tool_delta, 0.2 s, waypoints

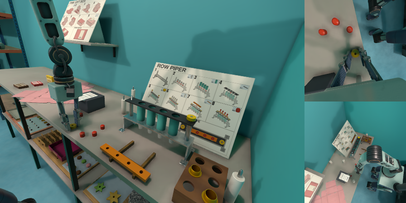R -317 340 500, 0 100 1, -56 1 -83, 28. Base. Camera 1165, 3 39 92, 100 -8 0

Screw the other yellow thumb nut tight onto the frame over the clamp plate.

R514487469500500499489 B500500500
